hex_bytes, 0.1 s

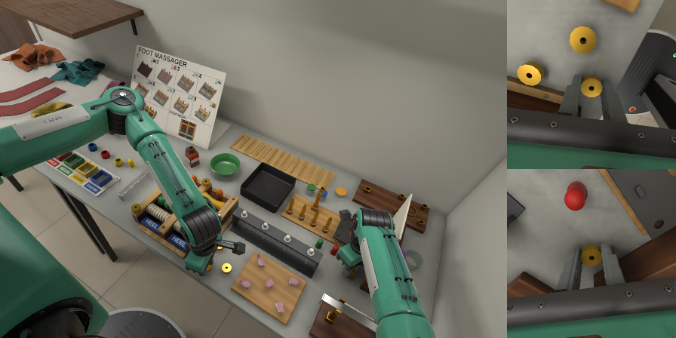R 326 763 340, 5 99 -11, 88 1 48, 26. L -83 765 341, 0 100 0, -37 0 -93, 26. Base. Camera 780, 5 73 69, 100 -6 0

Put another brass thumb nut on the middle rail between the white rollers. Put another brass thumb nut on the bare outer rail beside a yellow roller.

7EF803788800800800FFF8047FF786800800800FFF800800800
